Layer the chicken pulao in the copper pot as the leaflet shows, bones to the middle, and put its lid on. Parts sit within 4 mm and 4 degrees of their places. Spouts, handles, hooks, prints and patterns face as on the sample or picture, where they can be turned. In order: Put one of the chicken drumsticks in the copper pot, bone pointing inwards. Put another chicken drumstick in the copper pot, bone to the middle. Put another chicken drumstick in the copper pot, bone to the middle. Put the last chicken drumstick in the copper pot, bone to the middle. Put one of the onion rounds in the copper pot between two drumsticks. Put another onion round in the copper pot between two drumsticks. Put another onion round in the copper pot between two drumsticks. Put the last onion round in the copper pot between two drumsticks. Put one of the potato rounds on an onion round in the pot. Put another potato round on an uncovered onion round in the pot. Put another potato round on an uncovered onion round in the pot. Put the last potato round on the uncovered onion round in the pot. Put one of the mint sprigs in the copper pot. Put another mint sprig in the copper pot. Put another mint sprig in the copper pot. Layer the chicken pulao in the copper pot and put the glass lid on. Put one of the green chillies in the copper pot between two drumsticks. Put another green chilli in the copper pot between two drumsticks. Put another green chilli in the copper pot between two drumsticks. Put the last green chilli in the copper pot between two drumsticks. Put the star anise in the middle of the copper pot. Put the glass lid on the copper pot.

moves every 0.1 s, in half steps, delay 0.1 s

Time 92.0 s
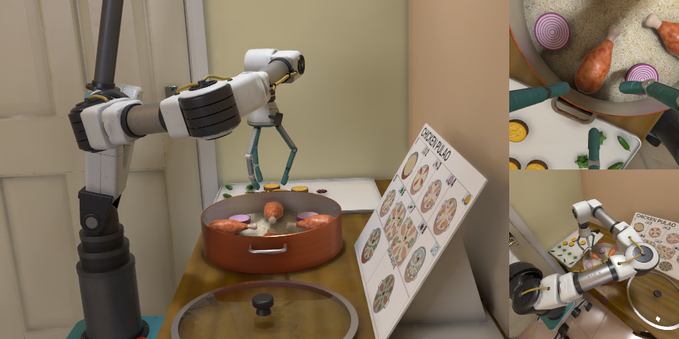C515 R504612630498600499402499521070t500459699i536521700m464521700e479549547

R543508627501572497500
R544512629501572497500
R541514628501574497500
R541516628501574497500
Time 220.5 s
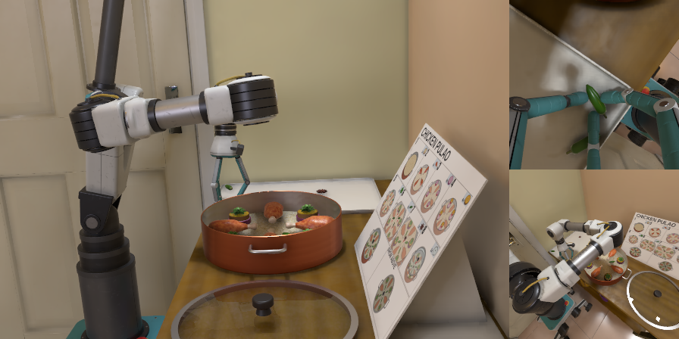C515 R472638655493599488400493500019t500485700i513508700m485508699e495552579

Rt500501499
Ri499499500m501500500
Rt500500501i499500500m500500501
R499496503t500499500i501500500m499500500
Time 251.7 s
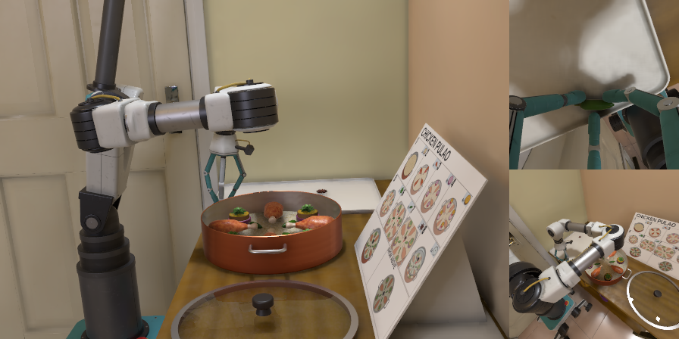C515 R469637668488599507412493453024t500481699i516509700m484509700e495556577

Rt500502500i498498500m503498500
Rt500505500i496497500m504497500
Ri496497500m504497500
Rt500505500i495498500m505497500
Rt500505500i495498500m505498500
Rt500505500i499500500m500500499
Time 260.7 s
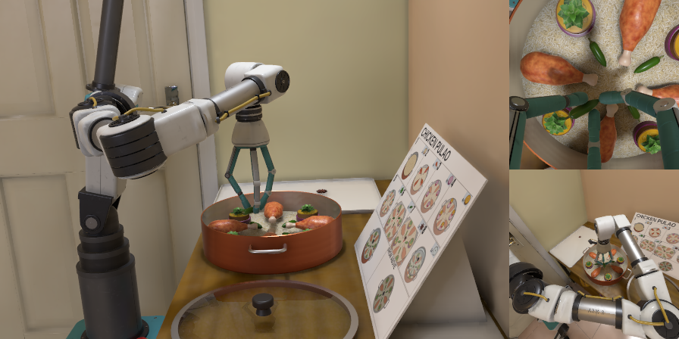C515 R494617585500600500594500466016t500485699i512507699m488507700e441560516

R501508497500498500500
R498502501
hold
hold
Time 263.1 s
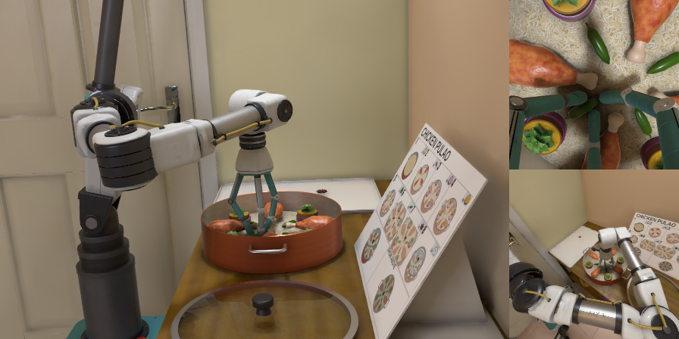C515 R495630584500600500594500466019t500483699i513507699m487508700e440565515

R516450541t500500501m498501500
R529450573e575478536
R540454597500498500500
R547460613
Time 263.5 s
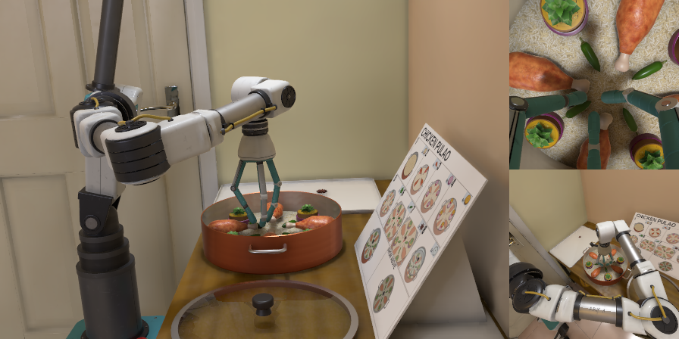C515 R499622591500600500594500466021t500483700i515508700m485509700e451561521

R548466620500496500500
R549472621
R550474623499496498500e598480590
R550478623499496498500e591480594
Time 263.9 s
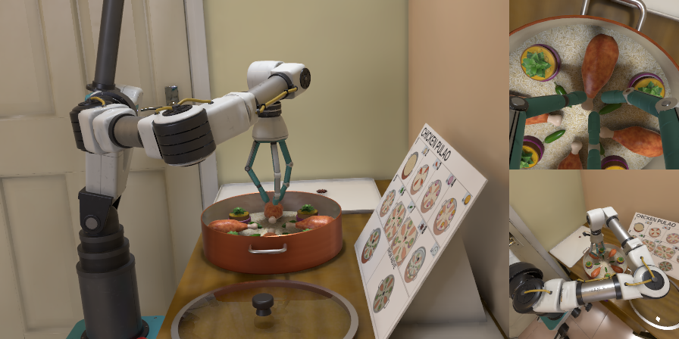C515 R507616612500600500595500468022t500483700i515509700m485509700e471558536

R550482623e582478598
R550486623502496499500e575486602
R552488622502496499500
R552492622
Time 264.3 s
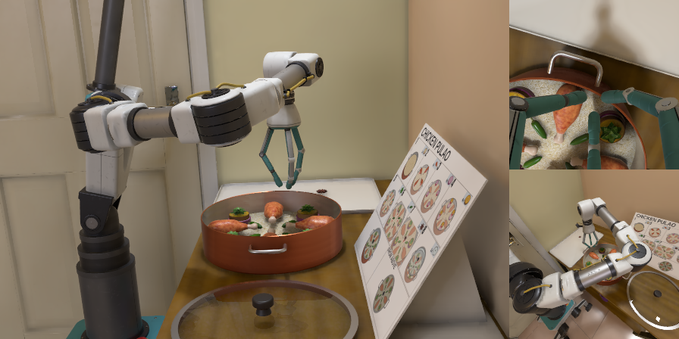C515 R517614633500600500596500470022t500483700i515509700m485509700e485554555

R552496622499496498500
R550500623
R550504623501496497500
R549510621501496497500
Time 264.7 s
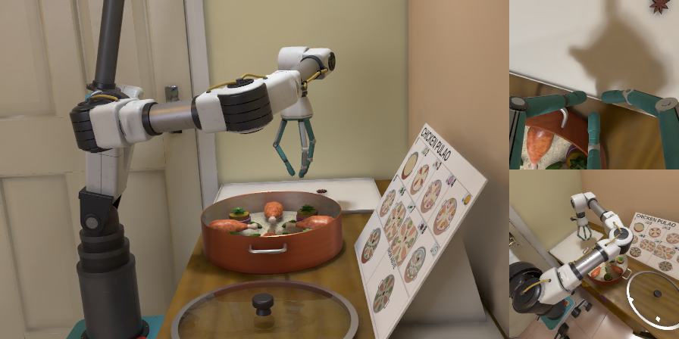C515 R526613654499600499596500472022t500483700i515509700m485509700e495553576

R551518620502496499500
R550528619502496499500
R547540613
R540552597501498497500
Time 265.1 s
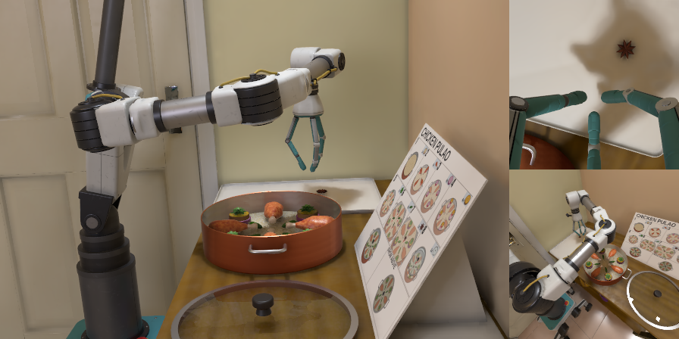C515 R535617675499600499597501475022t500483700i515509700m485509700e499555597

R531560577501498497500
R519558551
R510554531
R504538516
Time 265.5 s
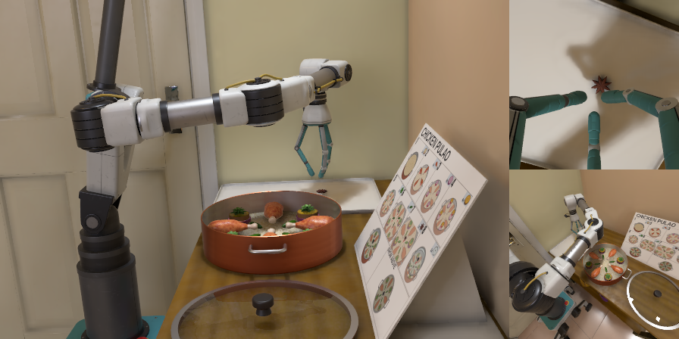C515 R540627687499600499597500476022t500483700i515509700m485509700e500560609

R501524506
hold
hold
hold
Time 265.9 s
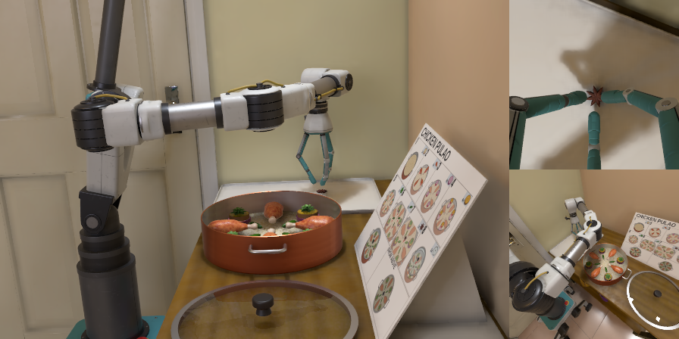C515 R541632688500600500597500476022t500483700i515509700m485509700e500562609

hold
R500506500t500495500i504502500m496502500
R500514500t500491500i508505500m492505500
R501524502
R501530502
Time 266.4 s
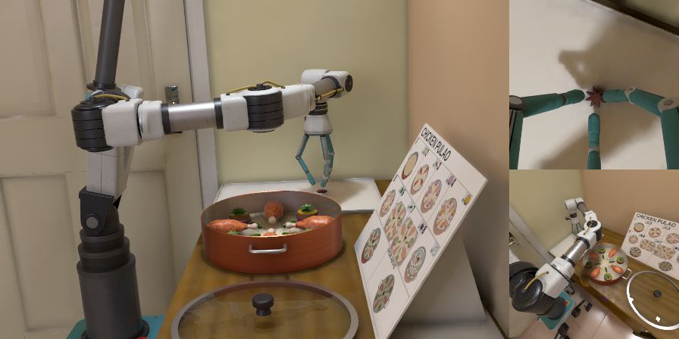C515 R541633688500600500597500476035t500476700i520512700m479512700e500563609

R499526503
R498518501
hold
R498502501
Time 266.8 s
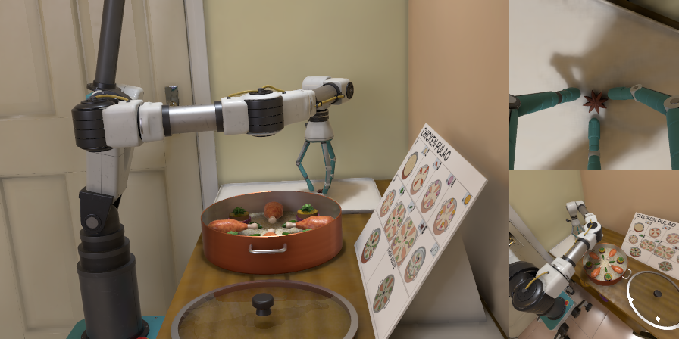C515 R542638688500600500597500476040t500474700i523513700m477514700e500565609

hold
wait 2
Rt500506500i496497500m505497500
hold
Rt500506500i496497500m505497500
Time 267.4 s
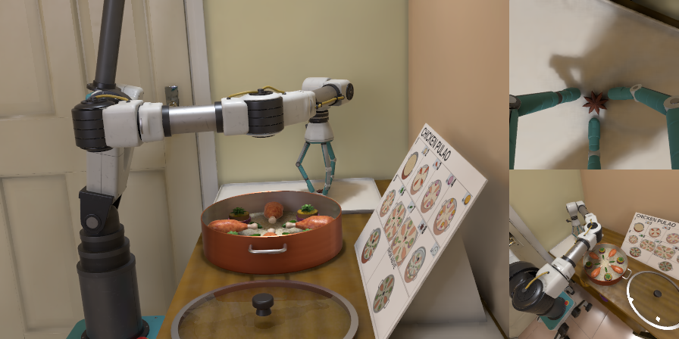C515 R542638688500600500597500476034t500477700i520512700m479512700e500565609

Rt500506500i496498500m505497500
Rt500501500i499500500m501499500
Rt500502499i498498499m503498499
R497492502
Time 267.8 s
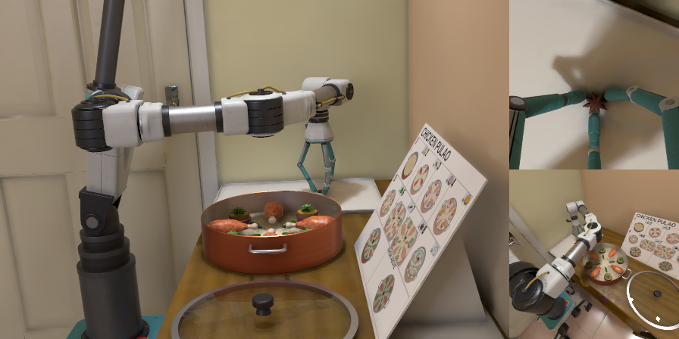C515 R542638688500600500597500476029t500480700i519511700m482511700e500565609

R497482502
R494466494i498499499
R489452481500502500500
R481444458500504500500
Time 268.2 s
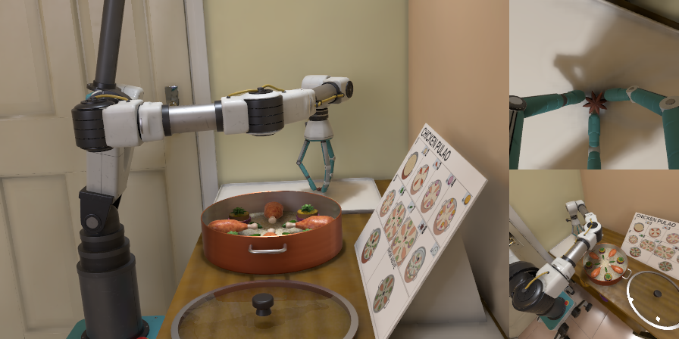C515 R541635688500600500597500476028t500481700i519511699m482511700e500563607

R470444434499506498500
R463446413497512499500
R454450397497516499500
R451454388497522499500
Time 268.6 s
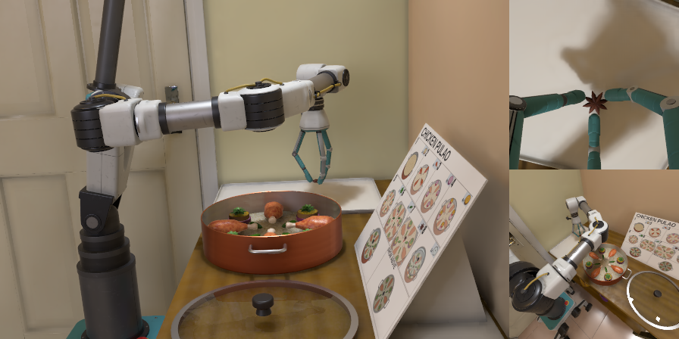C515 R537626676501600499596499471028t500481700i519511699m482511700e499558592

R449458384497524499500
R448462382497526499500
R448462382496526497500e460478387
R446464383496526497500
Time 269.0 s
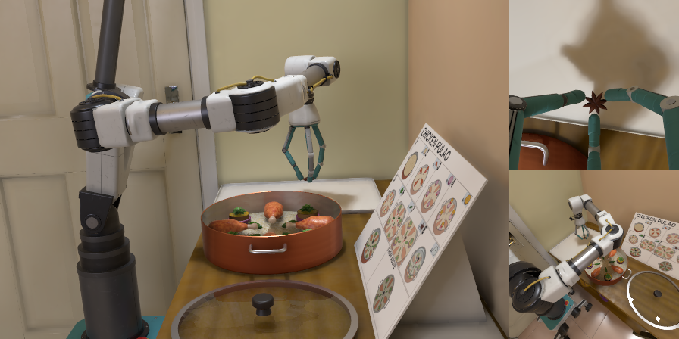C515 R528619655503600498590497458028t500481700i519511699m482511700e493555571

R446468382496526497500
R447472381497526499500
R447476381497528499500
R447478381497528499500
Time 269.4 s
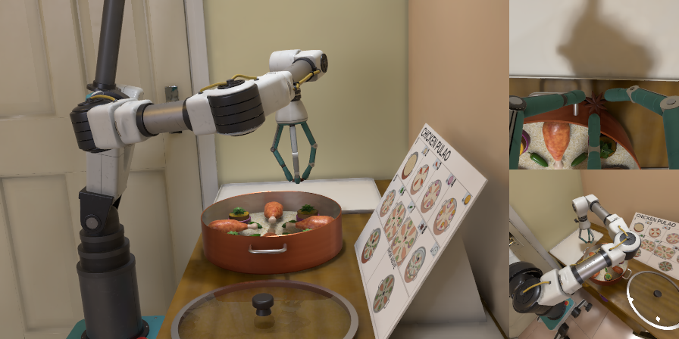C515 R520613634504600497583495444028t500481700i519511699m482511700e483553552

R446480379496526497500
R446486379496526497500e412500403
R446492379496524497500e404504405
R450502386497522499500e404512414
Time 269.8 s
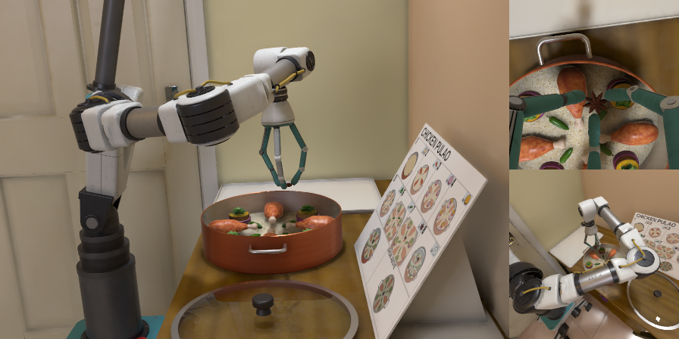C515 R511611612506600495572492431028t500481700i519511699m482511700e468553534

R454512397497516499500e407520424
R463522417497510499500e420522439
R472530442
R483530466498502501500
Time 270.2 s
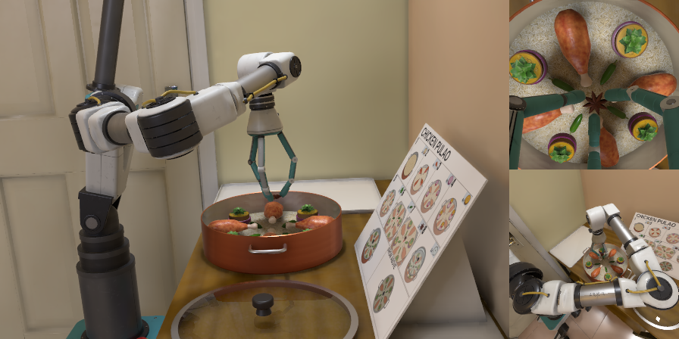C515 R503613595506600494566491425028t500481700i519511699m482511700e454556523

R491524484
R495514496
hold
R499500503
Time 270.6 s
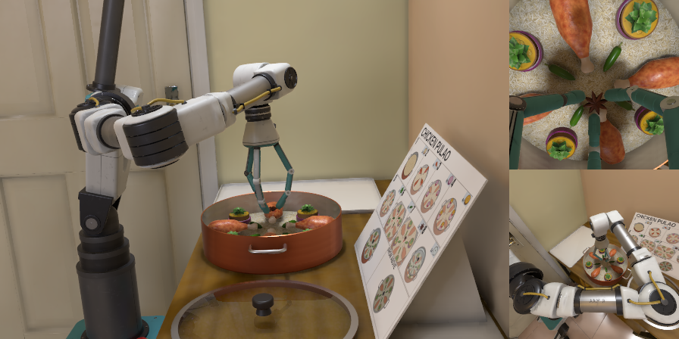C515 R502618591506600493565491425028t500481700i519511699m482511700e452557522

hold
hold
hold
R499510503
R499524503
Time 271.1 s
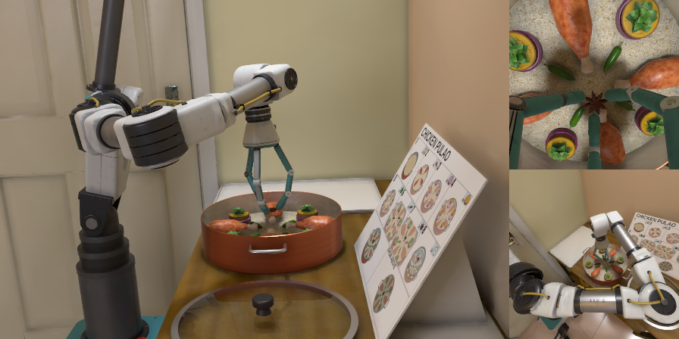C515 R502618591506600493565491425028t500481700i519511699m482511700e452557522

R499542503
R500552500
R498550501
R498540501
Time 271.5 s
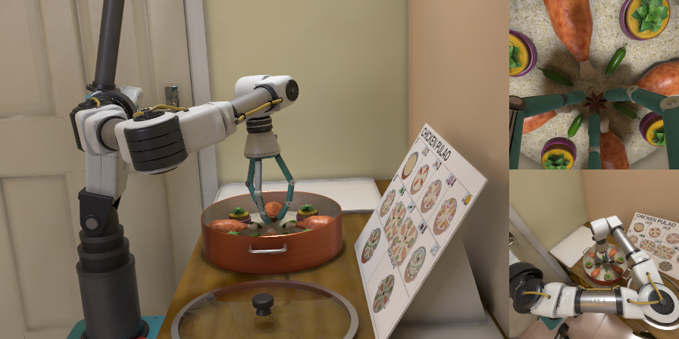C515 R502626591506600493565491425028t500481700i519511699m482511700e452561521

R499526503
R499516503
hold
hold
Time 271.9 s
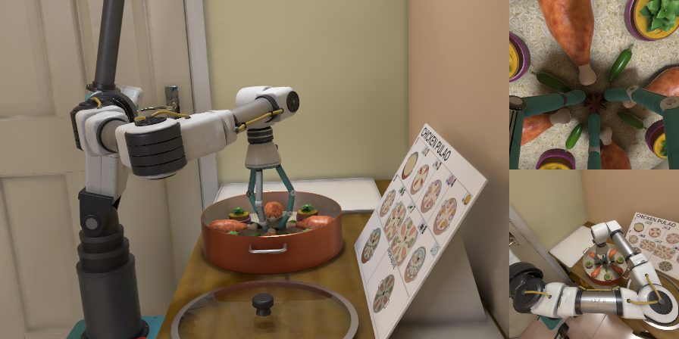C515 R502631591506600493565491425028t500481700i519511699m482511700e452562521

hold
Ri498499500m502499499
R498494501t500501500i499500500m501500500
Rt500499500i501500500m499500500
R499492503t500498500i501501500m499500500
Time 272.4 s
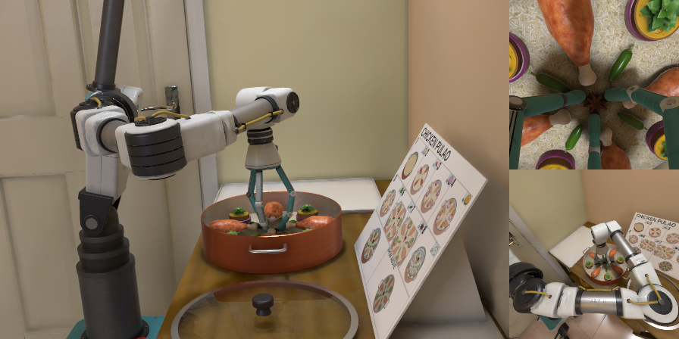C515 R502630591506600493565491425029t500480700i519511700m482511700e452562521

R499486503t500498500i502501500m498501500
R499476503500498500500t500498500
R498458501500492500500t500498500i500500499
R499440503501482502500i499499500e495478498
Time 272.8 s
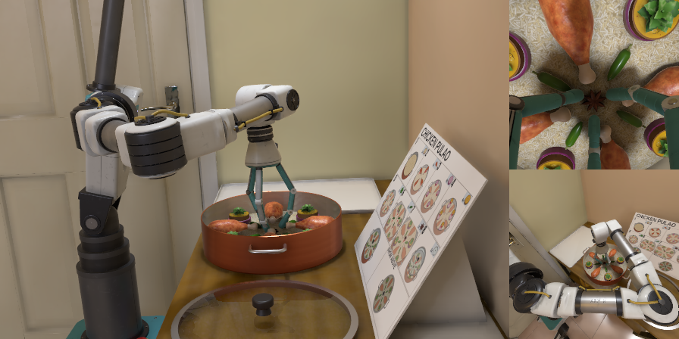C515 R502628591506600493566491425034t500478700i521512700m480512700e452561521

R503426501503462505500e496474500
R507416501505446509500m500500499e498474501
R513420502506438510500e504482503
R519428501507442508500e508484507
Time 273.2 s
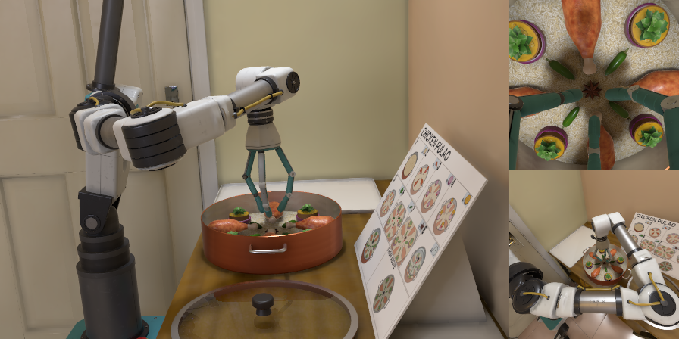C515 R503616591504600496582495442033t500477700i520511700m480512700e452557522

R522444502506454506500
R522460502504468503500
R515480503501482502500
R508496502
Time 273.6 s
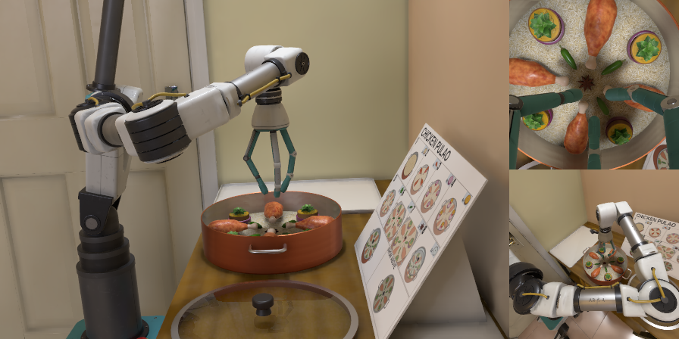C515 R507607591501600500594499466033t500477700i520511700m480512699e454555523

hold
R499502503500500500500
hold
hold
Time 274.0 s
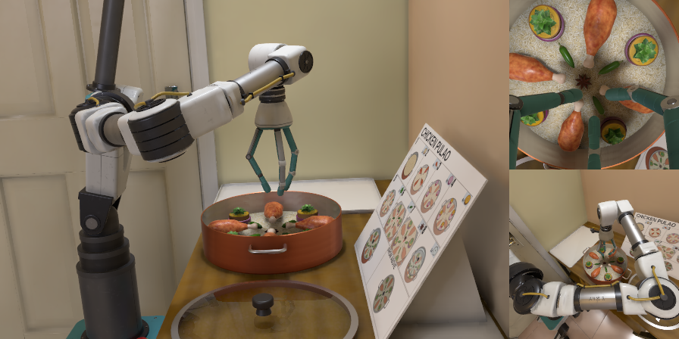C515 R508607592500600500595500467033t500477700i520511700m480512699e454555523

hold
R486504492t500498500i502502500m498501501
R470512480498498501500t500492500i507504500m493504501
R452522467498494501500t500487500i511507500m489506500
R437528457497492504500i509505500
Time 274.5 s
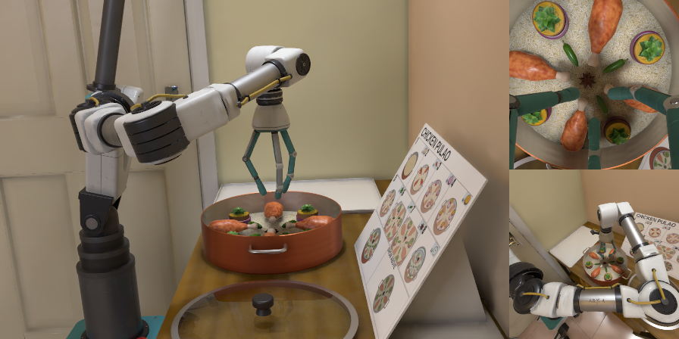C515 R504609588500600500595500469049t500468700i527515700m473516700e450556521

R426534450497490504500
R419538445496488505500
R421538445496488505500
R429534450496490505500
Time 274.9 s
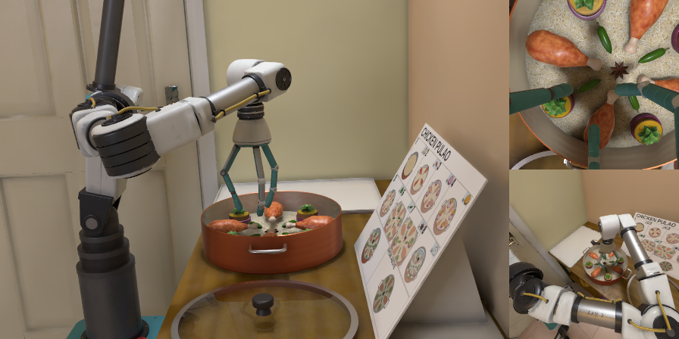C515 R491616579498600498597501475060t500463700i531518700m469518699e436560514

R442526461497492504500
R454520471
R470512483499498503500
R483506489
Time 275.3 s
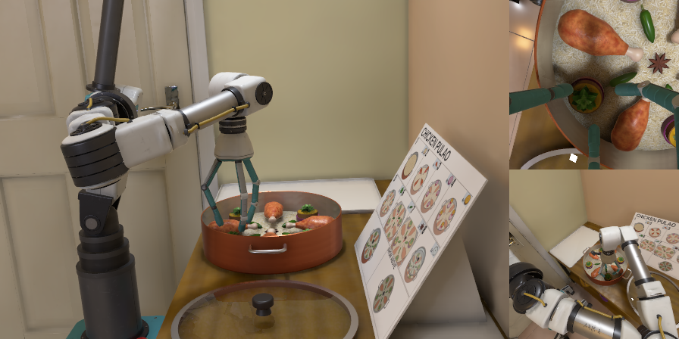C515 R482620573497600497598502479060t500463700i531518700m469518699e425562511

R491502496
hold
hold
hold
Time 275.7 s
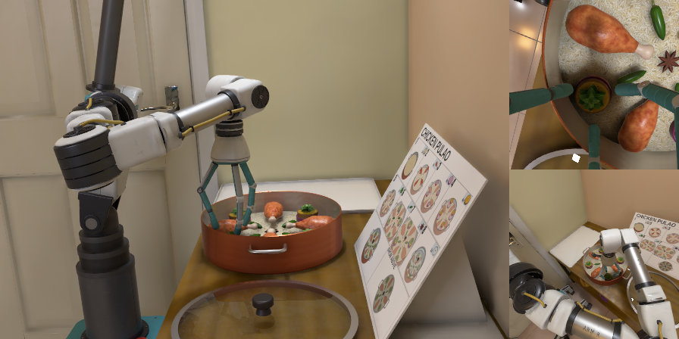C515 R481621572496600497598503478060t500463700i531518700m469518699e424563511

R499478503t500504500i497498500m502499500
R501460497t500503499i498499499
R506452474499504498500i497499499
R513458445499508498500t500501500i499499500
R516472413499518498500t500502500i499499500m502499500
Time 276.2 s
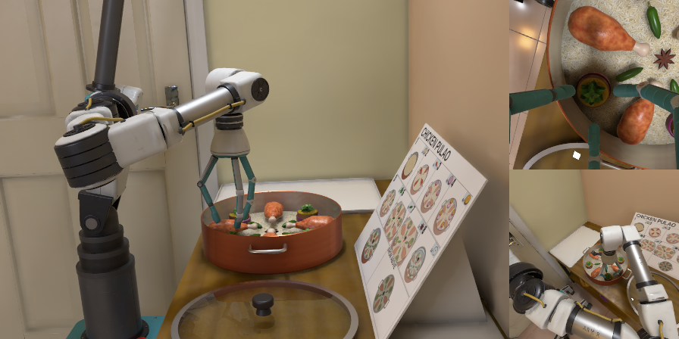C515 R482615569496600496597503477054t500467699i529517699m470517700e423562510

R521484394501528497500i499499500
R523494384501536497500i498499500m502499500
R524500383501538497500t500499500i500500501m501500500
R524504383498540497500t500499500
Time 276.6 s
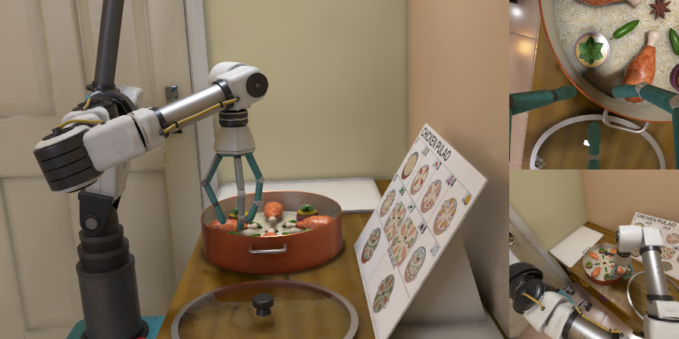C515 R486613551497600498592502462051t500468699i527516699m472516700e413563509

R526508382498540497500
R524512383500540496500
R524514383500540496500m499500500
R524516383500540496500
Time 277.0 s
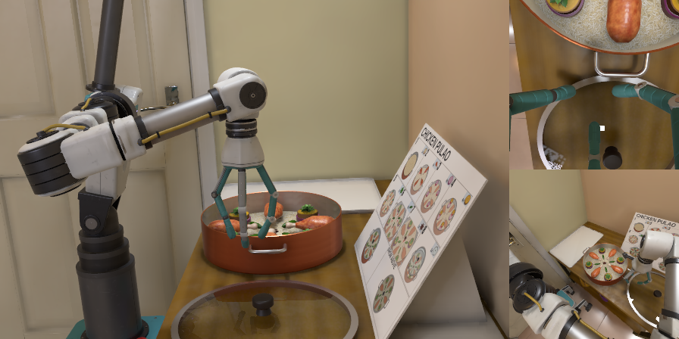C515 R491615531498600499580501441052t500467699i528516700m473516700e408564508

R524518386498540497500
R521518394498534497500
R519518407499526498500
R516516427499516498500
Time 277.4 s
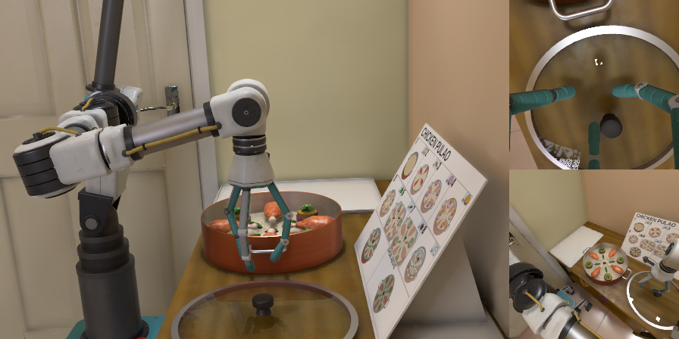C515 R495618511499600500565500424052t500467699i528516700m472516700e408564508

R513514445
R507510467
R502506483
R500504496
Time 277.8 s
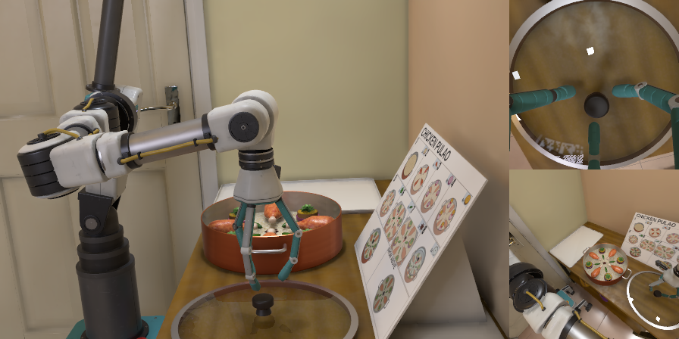C515 R497621501500600500561500421052t500467699i528516700m472516700e409564508

R500500500
hold
hold
hold
hold
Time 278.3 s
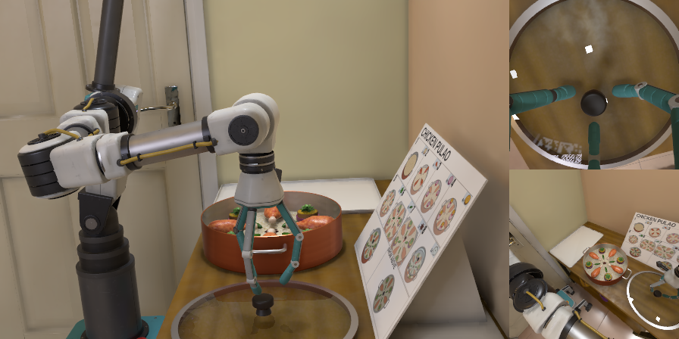C515 R498622501500600500561500421052t500467699i528516700m472516700e409564508

R497496504
R497494504
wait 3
R497504499
R494514494
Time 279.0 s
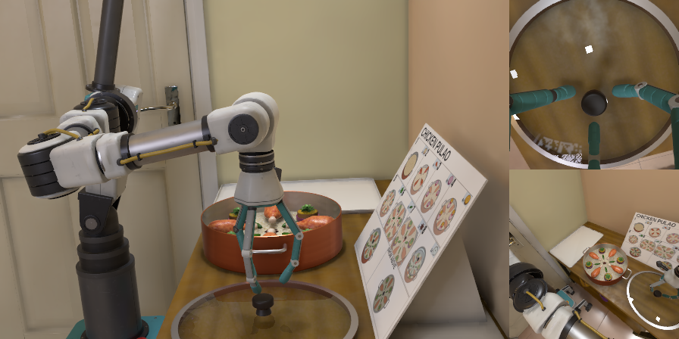C515 R498622501500600500561500421052t500467699i528516700m472516700e409564508

R490524487500502500500
R490528483
R492534486
R494536494
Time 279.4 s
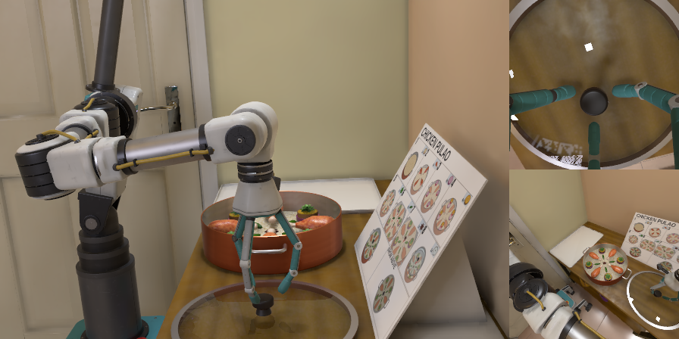C515 R496627498500600500561500420052t500467699i528516700m472516700e408565508

R497530499
R497518502
R499508503
hold
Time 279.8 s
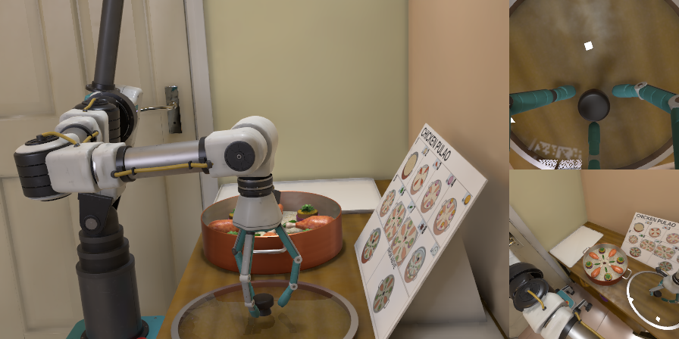C515 R496631498500600500561500420052t500467699i528516700m472516700e407565508

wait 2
Rt500502500i497498499m502499500
Rt500504500i495497499m504497500
Rt500504500i495497500m504497500
Rt500504500i496498500m504497500
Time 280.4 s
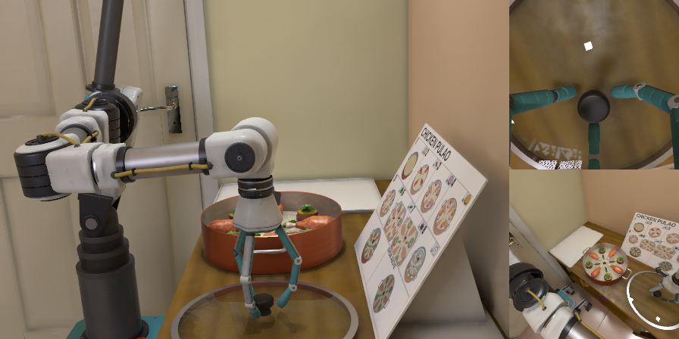C515 R496632498500600500561500420045t500470699i525514699m475515700e407565508

Rt500504500i496498500m505498500
Rt500504500i496498500m505498500
Rt500504500i496498500m504498500
Rt500504500i496498500m504497500
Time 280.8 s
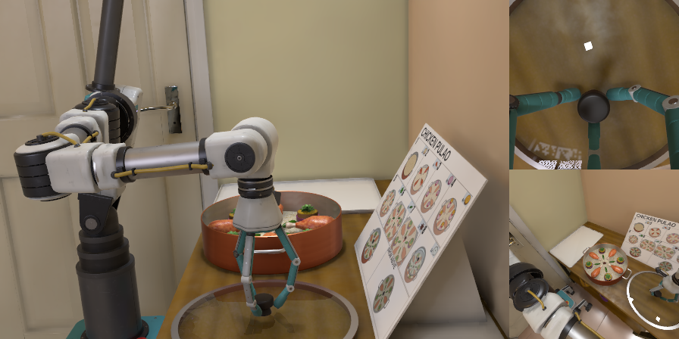C515 R496632498500600500561500421034t500476699i520511700m480512700e407565508

Rt500501500i499499500m501499500
Rt500507498i490494497m510494497
Rt500514496i481489493m519489493
Rt500519494i475486490m525486490
R497494502i477487490
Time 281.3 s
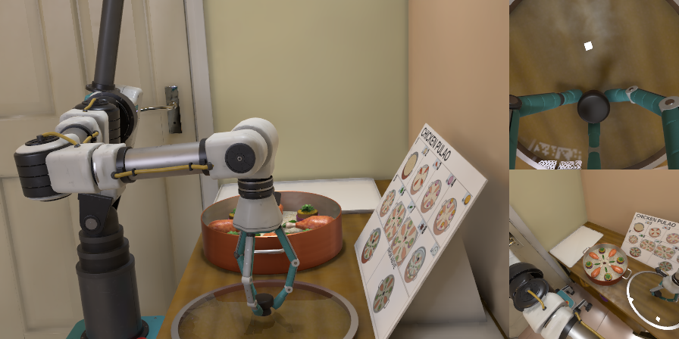C515 R496632498500600500561500421028t500478699i517510699m483510699e407565508

R497486502i478487491m522487491
R498474501
R499456498
R498440497
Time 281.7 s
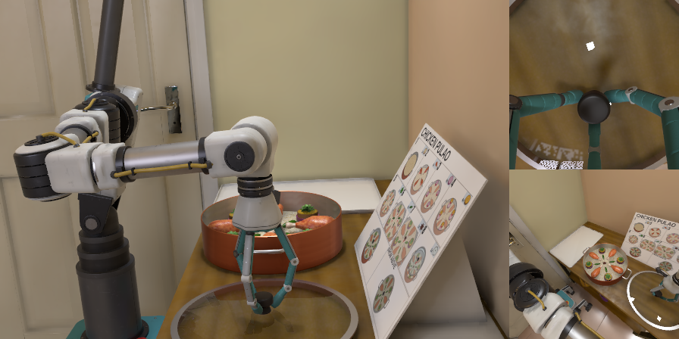C515 R496629497500600500561500421027t500479698i517510699m483510699e407565508

R497418495
R495404496
R499392507
R500392525
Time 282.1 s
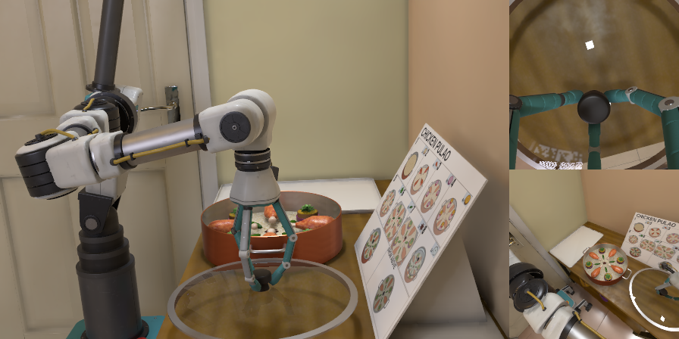C515 R496615496500600500561500420027t500479698i517510699m483510699e409564509

R504408560
R503430592500500500500
R504452614
R506466622
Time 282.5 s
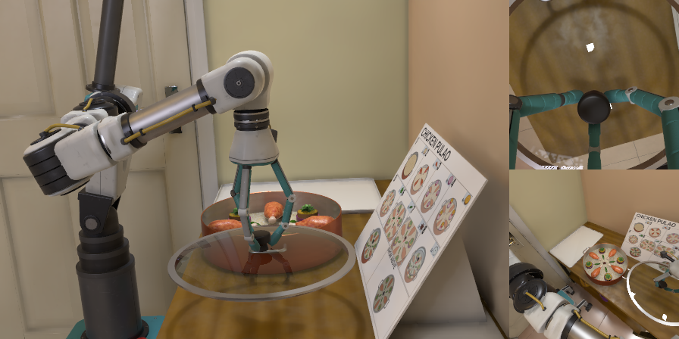C515 R497603509500600500561500421027t500479698i517510699m483510699e413562509

R506476622
R506480625e529494502
R506484625
R506486625
